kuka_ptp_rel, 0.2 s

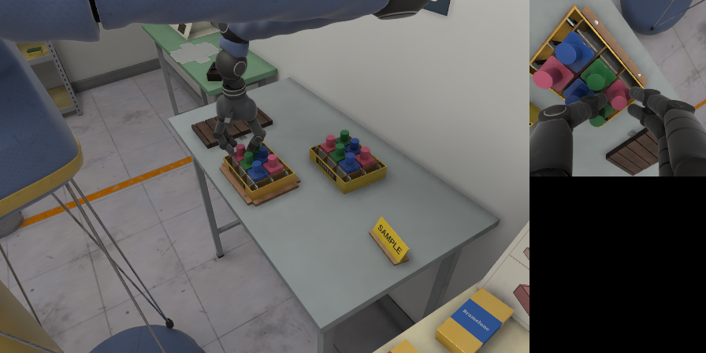R joints 82 27 -111 114 -65 -18 55, 595 -25 92, 3 9 -100, -49 87 6, 33, tips 0 -28 177, 15 27 178, -15 28 178. Torso joints 881. Base. Camera 39 -762 748, 50 58 -65, 71 -70 -8

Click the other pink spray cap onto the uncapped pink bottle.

PTP_REL {A1 1.30, A2 0.29, A3 0.90, A4 1.36, A5 -1.34, A6 1.07, A7 1.31}
GRIP(32.9)
